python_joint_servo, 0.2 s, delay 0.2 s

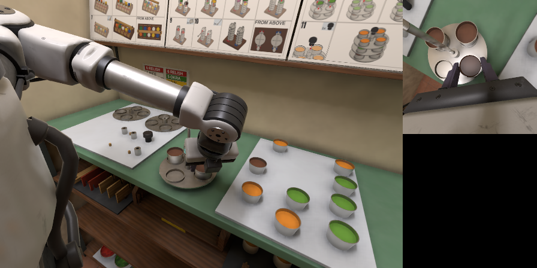R joints -67 105 97 141 116 88 -117, 639 62 50, 41 34 -85, 64 -77 0, 47. Torso joints 627. Camera 274 -114 364, 78 40 -48, 48 -88 5
arm.servo_j([-1.165, 1.827, 1.695, 2.458, 2.017, 1.531, -2.044])
arm.gripper.move(0.047)
torso.move(0.627)

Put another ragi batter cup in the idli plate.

arm.servo_j([-1.165, 1.827, 1.695, 2.457, 2.018, 1.531, -2.044])
arm.gripper.move(0.062)
